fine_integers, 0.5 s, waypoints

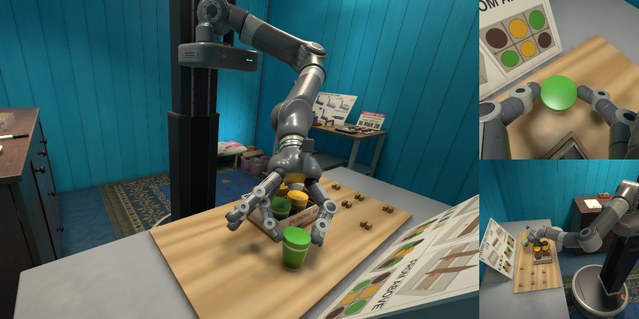R 697 -235 77, 56 -52 -64, -68 -73 0, 49, tips 0 -37 176, 30 122 159, 0 34 178, -30 121 160. Base. Camera 880 -559 341, -70 63 -34, 65 76 8
69746,-23539,7684,24184,-9496,11268,4851,0,-3738,17555,3034,12237,15913,0,3443,17762,-3034,12076,16003,0,0,0

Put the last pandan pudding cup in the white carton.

69730,-23532,7730,24184,-9501,11264,3239,0,-3442,17551,3034,11899,16218,0,3054,17765,-3034,11771,16272,15,-1,0
